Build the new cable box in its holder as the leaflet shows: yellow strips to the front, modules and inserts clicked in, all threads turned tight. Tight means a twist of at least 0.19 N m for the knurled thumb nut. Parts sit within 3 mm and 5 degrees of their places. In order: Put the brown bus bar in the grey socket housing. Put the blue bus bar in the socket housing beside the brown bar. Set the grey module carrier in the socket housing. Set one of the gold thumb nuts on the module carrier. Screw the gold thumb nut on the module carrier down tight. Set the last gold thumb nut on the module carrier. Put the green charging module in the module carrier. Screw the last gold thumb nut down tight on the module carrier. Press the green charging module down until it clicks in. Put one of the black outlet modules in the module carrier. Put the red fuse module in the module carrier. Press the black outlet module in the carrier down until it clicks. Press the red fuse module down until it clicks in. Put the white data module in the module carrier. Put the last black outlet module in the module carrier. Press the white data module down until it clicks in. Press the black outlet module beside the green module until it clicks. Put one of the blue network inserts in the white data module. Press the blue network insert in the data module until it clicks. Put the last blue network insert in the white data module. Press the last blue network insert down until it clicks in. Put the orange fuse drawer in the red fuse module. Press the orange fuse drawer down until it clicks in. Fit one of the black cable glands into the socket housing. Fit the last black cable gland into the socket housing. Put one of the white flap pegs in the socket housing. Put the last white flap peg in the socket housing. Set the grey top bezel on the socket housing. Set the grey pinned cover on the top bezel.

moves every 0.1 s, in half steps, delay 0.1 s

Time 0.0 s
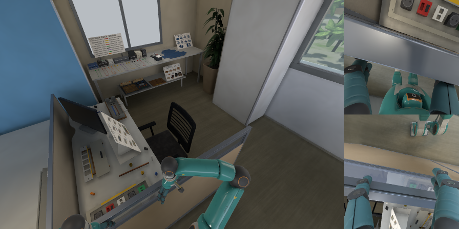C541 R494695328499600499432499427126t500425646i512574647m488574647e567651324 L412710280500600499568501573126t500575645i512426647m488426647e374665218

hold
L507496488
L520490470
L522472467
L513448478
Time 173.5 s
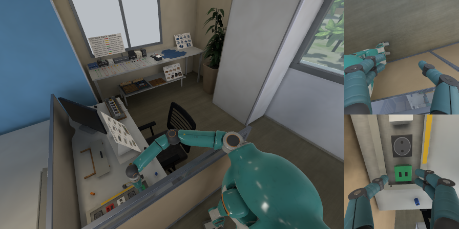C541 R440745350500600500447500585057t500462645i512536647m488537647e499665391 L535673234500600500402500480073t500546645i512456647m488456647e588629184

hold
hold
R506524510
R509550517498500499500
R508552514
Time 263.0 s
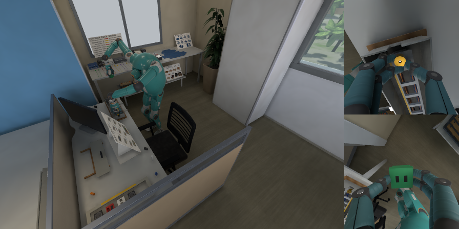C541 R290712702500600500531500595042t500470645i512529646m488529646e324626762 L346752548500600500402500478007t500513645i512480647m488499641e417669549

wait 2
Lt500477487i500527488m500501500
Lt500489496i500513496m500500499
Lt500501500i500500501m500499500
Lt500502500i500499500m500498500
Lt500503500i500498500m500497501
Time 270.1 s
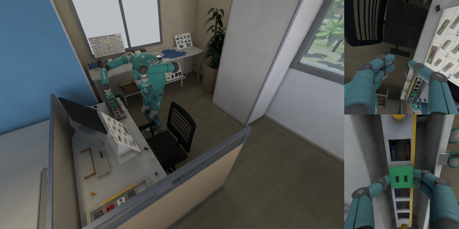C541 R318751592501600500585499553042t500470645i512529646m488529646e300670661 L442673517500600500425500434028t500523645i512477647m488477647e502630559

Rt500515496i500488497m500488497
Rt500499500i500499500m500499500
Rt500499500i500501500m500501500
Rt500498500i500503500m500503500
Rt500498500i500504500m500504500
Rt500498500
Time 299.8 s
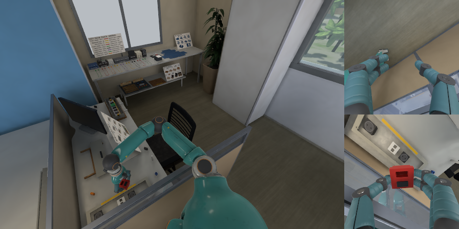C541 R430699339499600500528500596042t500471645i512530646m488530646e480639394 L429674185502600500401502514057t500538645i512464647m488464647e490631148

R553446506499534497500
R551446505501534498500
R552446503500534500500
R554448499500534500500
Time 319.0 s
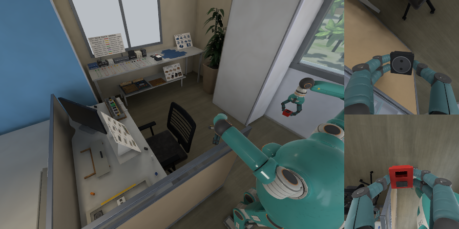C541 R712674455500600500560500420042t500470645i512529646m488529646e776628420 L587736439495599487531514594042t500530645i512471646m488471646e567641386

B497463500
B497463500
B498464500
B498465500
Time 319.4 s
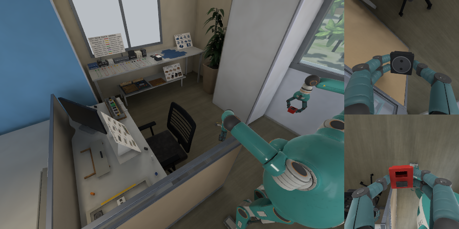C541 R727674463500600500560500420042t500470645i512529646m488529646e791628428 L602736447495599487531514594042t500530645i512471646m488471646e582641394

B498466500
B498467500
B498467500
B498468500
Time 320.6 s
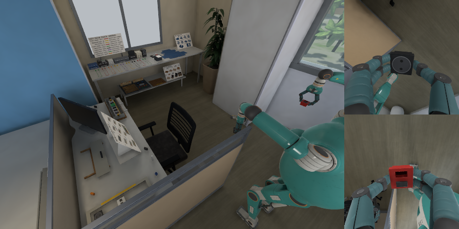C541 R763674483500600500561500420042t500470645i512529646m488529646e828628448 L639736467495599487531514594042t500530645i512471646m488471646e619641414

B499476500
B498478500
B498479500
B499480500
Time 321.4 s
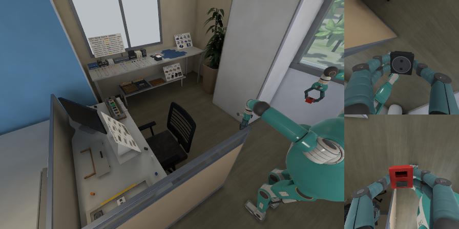C541 R780674493500600500561500420042t500470645i512529646m488529646e844628458 L655736477495599487531514594042t500530645i512471646m488471646e635641423

B499486500
B499487500
B499489500
B499490500
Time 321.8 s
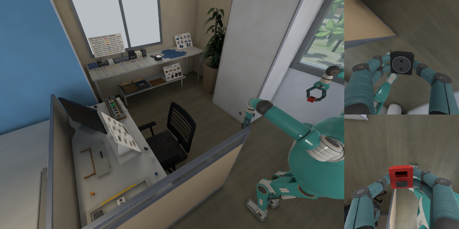C541 R786674496500600500561500420042t500470645i512529646m488529646e850628460 L661736479495599487531514594042t500530645i512471646m488471646e641641426

B500491500
B500493500
B500494500
B500495500
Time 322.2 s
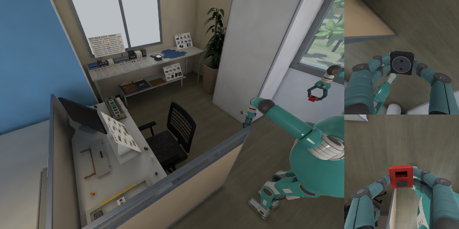C541 R789674498500600500561500420042t500470645i512529646m488529646e853628462 L664736481495599487531514594042t500530645i512471646m488471646e644641428

B500497500
hold
B500499500
B502498501
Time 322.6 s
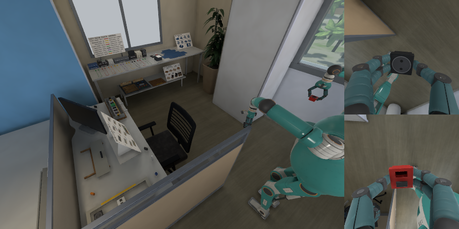C541 R791674499500600500561500420042t500470645i512529646m488529646e855628463 L666736482495599487531514594042t500530645i512471646m488471646e645641429

B505497503
B509496505
B513494507
B516492509
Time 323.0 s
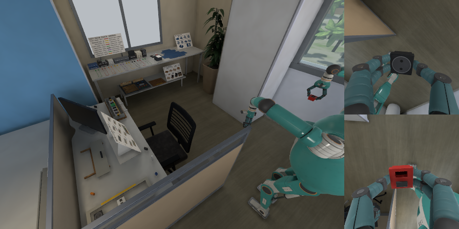C541 R790674501500600500561500421042t500470645i512529646m488529646e854628466 L665736484495599487530514594042t500530645i512471646m488471646e645641431

B519490510
B523489512
B526487514
B529485515
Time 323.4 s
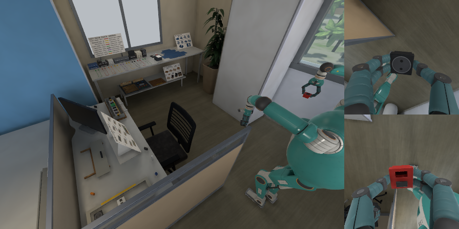C541 R785674512500600500564500423042t500470645i512529646m488529646e850628479 L661736490496599487527514595042t500530645i512471646m488471646e643641437

B532484517
B535483519
B538482520
B541481521
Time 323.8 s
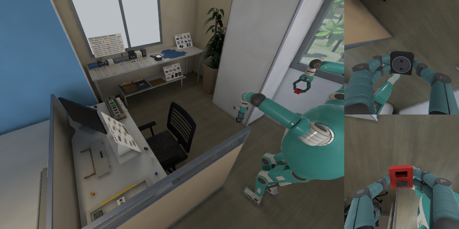C541 R776674529500600500568500426042t500470645i512529646m488529646e843628500 L654736502497599487522514596042t500530645i512471646m488471646e638641447

B544479523
B546478525
B549477526
B551475527
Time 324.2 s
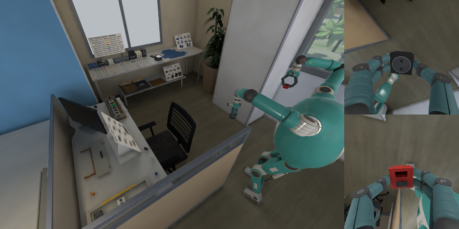C541 R763674552500600500573500431042t500470645i512529646m488529646e832628528 L643736516498599486516514598042t500530645i512471646m488471646e631641460

B553474528
B555474529
B557473530
B559472531
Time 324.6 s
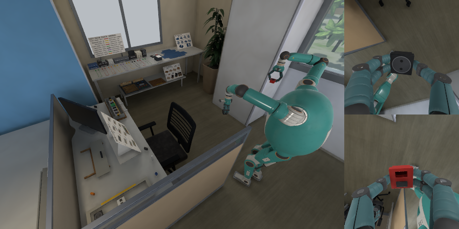C541 R745674580500600500578500438042t500470645i512529646m488529646e816628561 L628736533499599486507514599042t500530645i512471646m488471646e622641476

B561472532
B562471533
B564470534
B564470534
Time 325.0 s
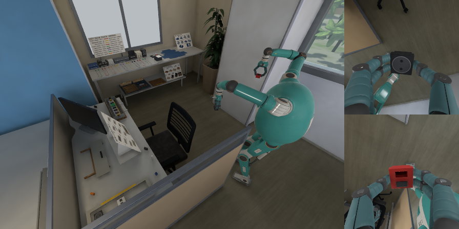C541 R722674608500600500584500446042t500470645i512529646m488529646e794628597 L610736550500599486497514599042t500530645i512471646m488471646e609641493

B566469534
B566469534
Rt500529490i500477493m500478493 B566469535
B567469535
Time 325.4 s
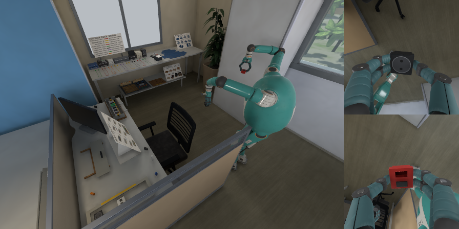C541 R693674637500600500589500455042t500470645i512529646m488529646e766628633 L588736567502599486487514598042t500530645i512471646m488471646e593641510

B568468536
B567469535
B567469535
B566469535
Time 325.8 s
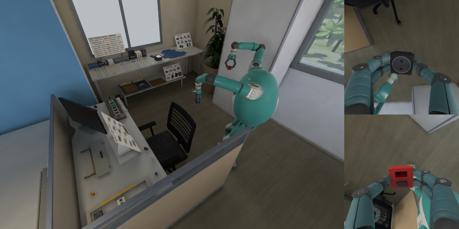C541 R661674663500600500594500465042t500470645i512529646m488529646e734628667 L564736582503599486476514596042t500530645i512471646m488471646e576641526

B567469535
B566469535
Lt500471488i500523493m500523494 B565469534
B563470533
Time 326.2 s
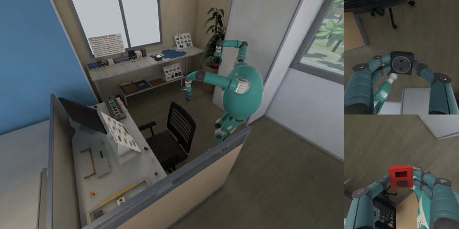C541 R626674684500600500597500476042t500470645i512529646m488529646e698628697 L539736594505599487466514593042t500530645i512471646m488471646e557641539

B563471533
B561472533
B559472531
B557472530
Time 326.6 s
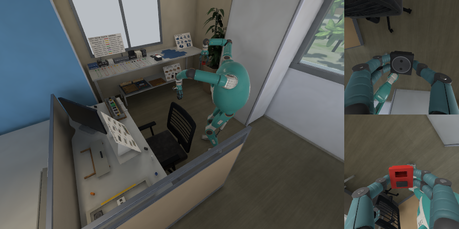C541 R592674701500600500599500486042t500470645i512529646m488529646e662628721 L514736602506599487456514589042t500530645i512471646m488471647e537641550

R503498499499500502500 B556473530
B554475529
B552475527
B550476526
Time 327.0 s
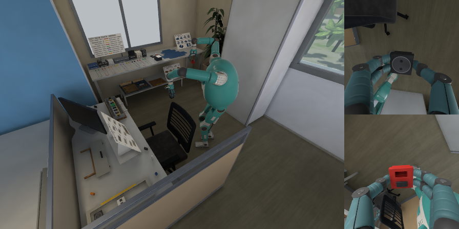C541 R560674714500600500600500495042t500470645i512529646m488529646e628628740 L492736608507599488448514584042t500530645i512471646m488471647e519641558

B547478525
B545479524
B541480522
B538481520
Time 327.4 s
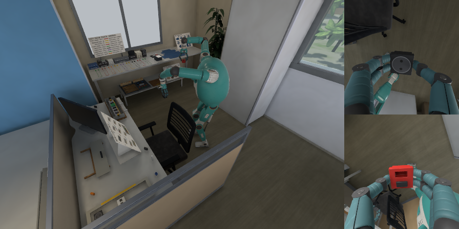C541 R531674722500600500600500503042t500470645i512529646m488529646e598628753 L472736610508599489442514580042t500530645i512471646m488471647e503641563

B536482519
B533484517
B530485516
B527487514
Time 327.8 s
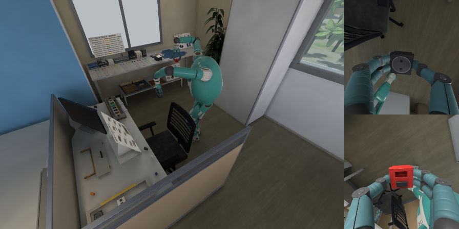C541 R509674726500600500600500509042t500470645i512529646m488529646e574628761 L457736612509599489437514576042t500530645i512471646m488471647e491641566

B524489513
B520490511
B517491509
B514493507
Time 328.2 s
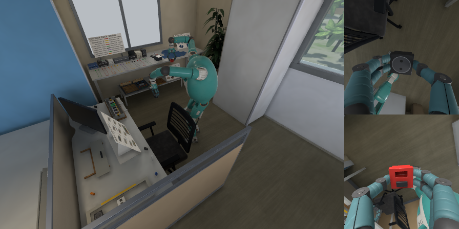C541 R494674728500600500599500513042t500470645i512529646m488529646e558628766 L446736612509599489434514574042t500530645i512471646m488471647e482641568

B510495505
B507497504
hold
B502498501
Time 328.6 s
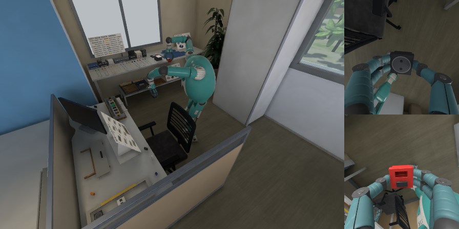C541 R488674729500600500599500515042t500470645i512529646m488529646e550628768 L442736612510599490433514573042t500530645i512471646m488471647e479641569

B506496504
B513493508
B520489511
B527485515
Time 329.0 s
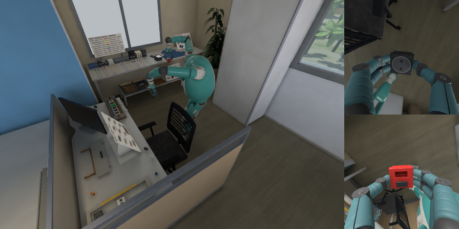C541 R484674730499600500599501516042t500470645i512529646m488529646e546628770 L440735612509599490432514572042t500530645i512471646m488471647e477641569

B532482519
B537479522
B542477524
B547475527
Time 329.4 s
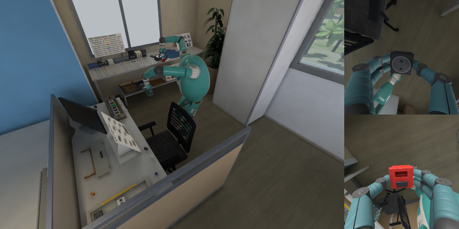C541 R464674732500600500598500521042t500470645i512529646m488529646e524628775 L427736612510599490428514568042t500530645i512471646m488471647e466641571

B551473530
B554471532
B558469534
B560468535
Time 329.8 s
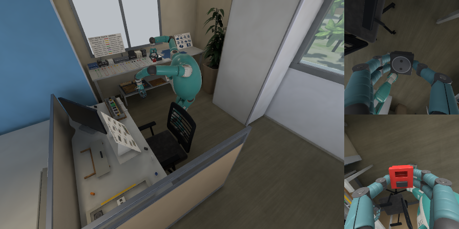C541 R433674733500600500595500530042t500470645i512529646m488529646e488628781 L406736609511599491422514561042t500530645i512471646m488471647e449641573

B561468535
B562468536
B562467536
B561467536
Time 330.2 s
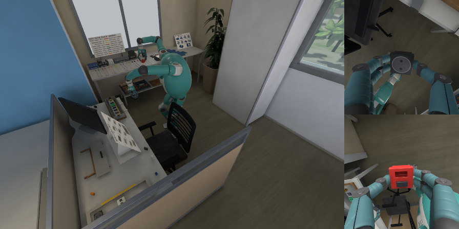C541 R394674730500600500592500540042t500470645i512529646m488529646e444628784 L381736604512599492416514552042t500530645i512471646m488471647e428641572

B559468535
B557470533
B556471532
B553472531
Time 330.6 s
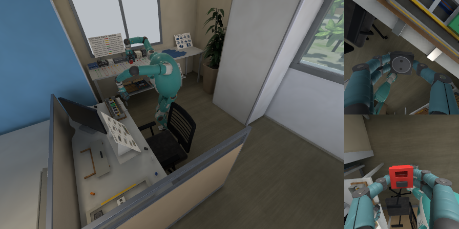C541 R357674723500600500587500550042t500470645i512529646m488529646e401628782 L357736597513599494411514543042t500530645i512471646m488471647e408641570

B549474529
B543476525
B538479522
B533482519
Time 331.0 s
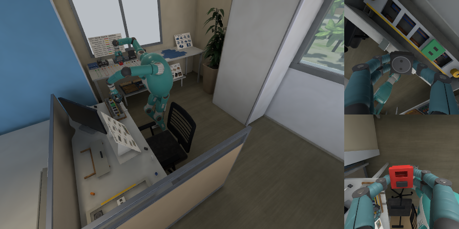C541 R326674714500600500582500557042t500470645i512529646m488529646e365628777 L338736589513599495407514535042t500530645i512471646m488471647e391641566

B528485517
B521488513
B515491509
B509495505
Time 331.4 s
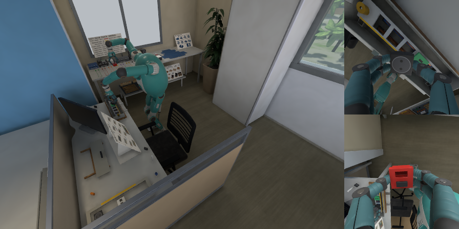C541 R309674707500600500579500562042t500470645i512529646m488529646e345628772 L328736583514599496406514530042t500530645i512471646m488471647e382641564

hold
hold
hold
hold
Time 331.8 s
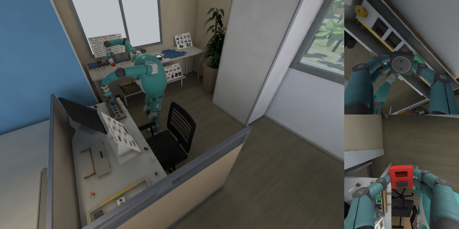C541 R307674706500600500578500562042t500470645i512529646m488529646e341628772 L326736582513599496405514529042t500530645i512471646m488471647e380641563

hold
hold
hold
hold
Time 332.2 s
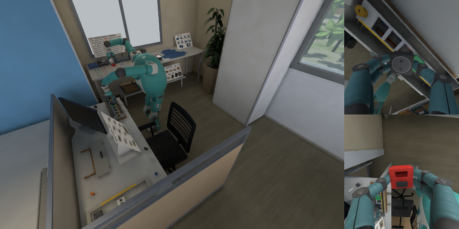C541 R307674706500600500578500562042t500470645i512529646m488529646e341628772 L326736582513599496405514529042t500530645i512471646m488471647e380641563

L519500507500518500500
L540500515500536500500
L554500518500550500500
L560500520500562500500
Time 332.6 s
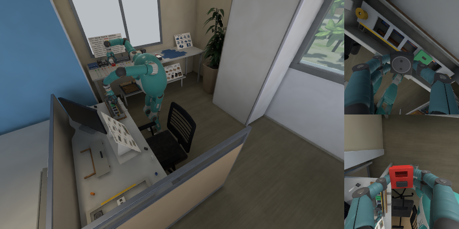C541 R307674706500600500578500562042t500470645i512529646m488529646e341628772 L332736584512599493412514546042t500530645i512471646m488471647e382639561

L556500515500566500500
L547500511498566499500
L538500506498566499500
L531500502501566498500e516484489
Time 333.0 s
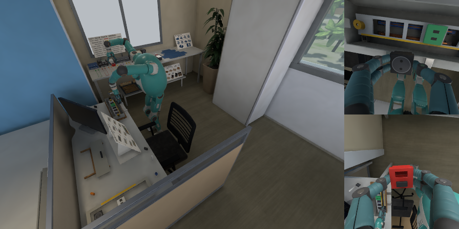C541 R307674706500600500578500562042t500470645i512529646m488529646e341628772 L344736587507599488446514583042t500529645i512471646m488471647e386634557

L524500498501566498500
L516500493500566500500
L505500487500566500500
L497500482498564499500
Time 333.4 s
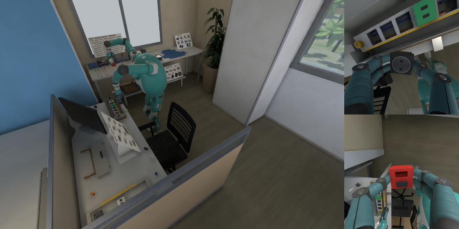C541 R307674706500600500578500562042t500470645i512529646m488529646e341628772 L348736586501599486493514599042t500529645i512471646m488471647e390631554

L490500478498566499500
L482500475500566500500e514498488
L471498471499566502500
L460498465499566502500
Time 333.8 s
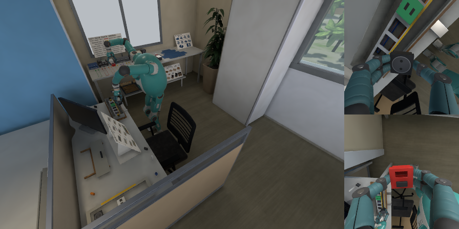C541 R307674706500600500578500562042t500470645i512529646m488529646e341628772 L345736581494599488542514590042t500529645i512471646m488471647e393631551

L452500460500566500500
L448504458498564499500
L459526467497548501500
L476548481499528502500
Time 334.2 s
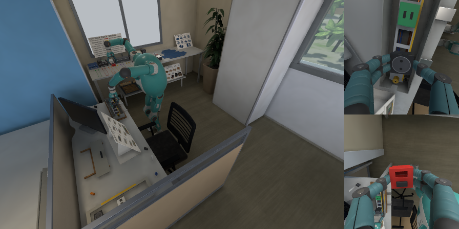C541 R307674706500600500578500562042t500470645i512529646m488529646e341628772 L334737572489599492578514560042t500529645i512471646m488471647e395635548

L491544492500514500500
L497528498
L500514500
hold
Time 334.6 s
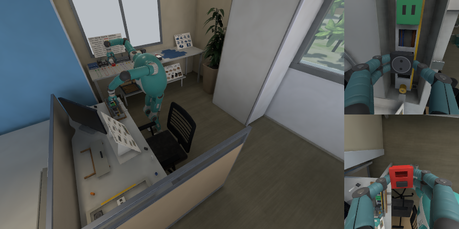C541 R307674706500600500578500562042t500470645i512529646m488529646e341628772 L332745571488599493584514553042t500529645i512471646m488471647e393642548

L500500500
hold
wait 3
L505506499498498496500
L510514499496498495500
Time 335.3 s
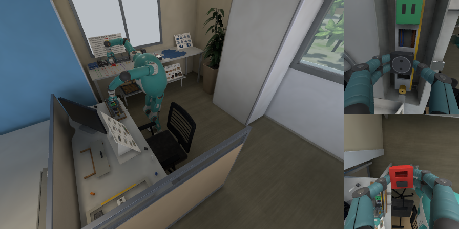C541 R307674706500600500578500562042t500470645i512529646m488529646e341628772 L332746571488599493584514553042t500529645i512471646m488471647e393643548

L507514500
L503512499
L500510500
L500510500
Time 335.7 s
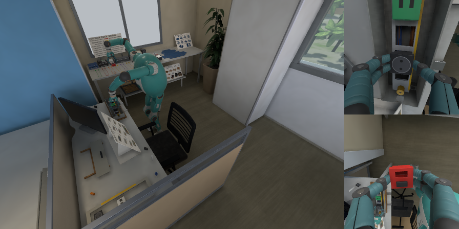C541 R307674706500600500578500562042t500470645i512529646m488529646e341628772 L334749570490599491584513553042t500529645i512471646m488471647e392644549

L500508500
L500508500
hold
hold
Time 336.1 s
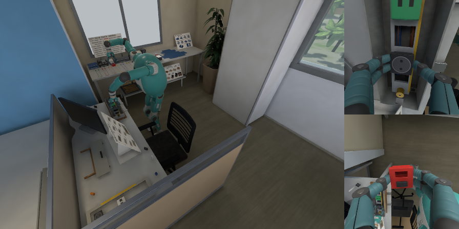C541 R307674706500600500578500562042t500470645i512529646m488529646e341628772 L334750571490599491584513553042t500530645i512471646m488471647e391645549

hold
L500506500
L500510500t500471489m500524492
L500508500
Le495496504
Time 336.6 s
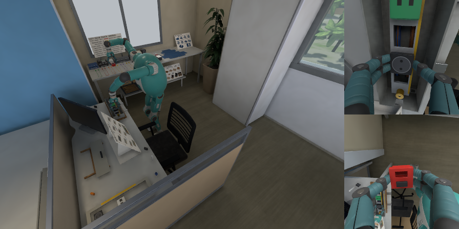C541 R307674706500600500578500562042t500470645i512529646m488529646e341628772 L334751571490599491584513553042t500530645i512471646m488471647e391646549

hold
hold
Lt500478493i500518496m500518495
Lt500492498i500506499m500506499
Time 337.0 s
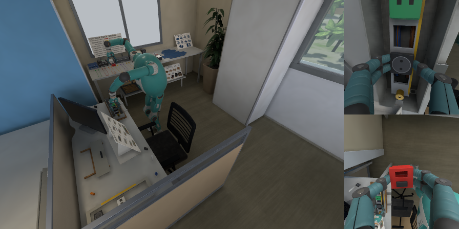C541 R307674706500600500578500562042t500470645i512529646m488529646e341628772 L334752571490599491584513553042t500530645i512471646m488471646e391646550

Lt500501500i500499500m500499500
Lt500502500i500498500m500498500
Lt500503500i500497500m500497500
Li500497500m500497500
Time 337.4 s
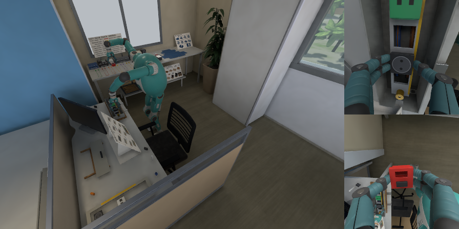C541 R307674706500600500578500562042t500470645i512529646m488529646e341628772 L334752571490599491584513553047t500532645i512468647m488468647e391646550

Lt500502500
hold
Lt500502500
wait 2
L499500497509500489500
L500500496517500480500
